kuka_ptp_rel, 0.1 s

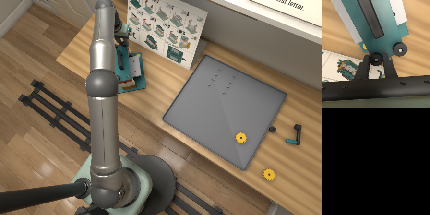R joints -22 51 24 59 -19 74 -160, 597 367 142, 0 0 -100, -38 92 0, 26. Torso joints 469. Base. Camera 266 -207 958, 17 27 -95, 54 -83 -14

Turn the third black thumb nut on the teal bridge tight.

PTP_REL {A1 -0.05, A2 -0.02, A3 -0.09, A4 -0.01, A5 0.09, A6 0.01, A7 0.45}
GRIP(18.1)
